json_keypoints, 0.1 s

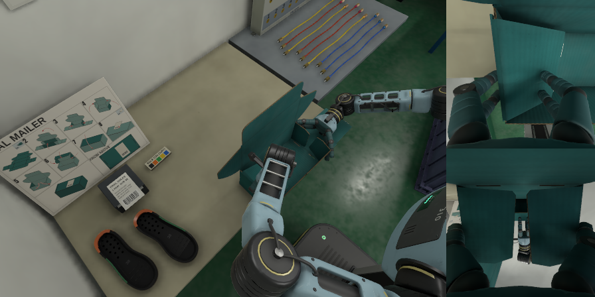R 458 -120 874, 2 99 -17, -100 2 0, 112, tips 18 -89 117, 19 88 118, -19 94 113, -19 -94 113. L 449 124 893, 3 0 -100, -3 -100 0, 60, tips 19 38 131, 19 -38 131, -19 -38 131, -19 38 131. Base. Camera 325 432 1722, 35 -33 -88, -70 -72 -1
{"right": {"points": [455.3, -238.5, 893.7, 523.7, -121.6, 873.9, 392.1, -118.8, 873.5], "thumb": [18.4, -89.3, 116.9], "index": [18.6, 88.4, 117.6], "middle": [-18.6, 94.1, 113.0], "ring": [-18.6, -94.4, 112.7]}, "left": {"points": [444.8, 124.2, 1013.3, 447.6, 83.9, 893.5, 450.0, 163.5, 893.3], "thumb": [18.7, 37.9, 131.1], "index": [18.6, -37.9, 131.3], "middle": [-18.6, -37.9, 131.1], "ring": [-18.6, 38.1, 131.4]}, "base": [0.0, 0.0, 0.000]}

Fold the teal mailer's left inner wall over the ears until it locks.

{"right": {"points": [454.8, -235.5, 880.8, 521.4, -116.9, 865.2, 389.7, -116.0, 866.0], "thumb": [18.4, -87.7, 118.1], "index": [18.6, 84.9, 121.1], "middle": [-18.6, 88.3, 118.7], "ring": [-18.6, -88.4, 117.9]}, "left": {"points": [446.5, 124.6, 1009.0, 449.2, 84.3, 889.1, 451.6, 164.1, 888.9], "thumb": [18.7, 37.1, 131.1], "index": [18.6, -38.1, 131.3], "middle": [-18.6, -38.1, 131.1], "ring": [-18.6, 37.7, 131.6]}}
